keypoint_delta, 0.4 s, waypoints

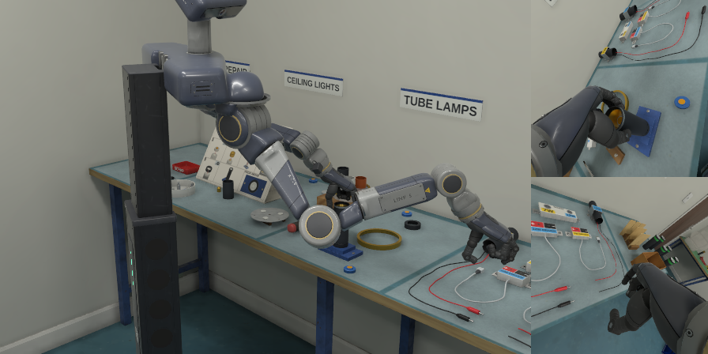R 515 666 1377, 0 100 1, 100 0 -8, 34, tips 15 13 111, 15 81 112, 7 43 74, -10 40 66, -21 39 59. L 228 720 1857, 0 100 3, -100 0 -3, 40, tips 16 -20 124, 24 -73 125, 6 -76 125, -10 -40 62, -21 -40 56. Base. Camera 858, 0 31 95, 100 0 0

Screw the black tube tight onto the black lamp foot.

R500499501496501500504501500t500500500i500500500m500500500r500500499l500500500 L498501503525499525478499467t500482496i499509498m500510498r500499496l500499497 B500500500
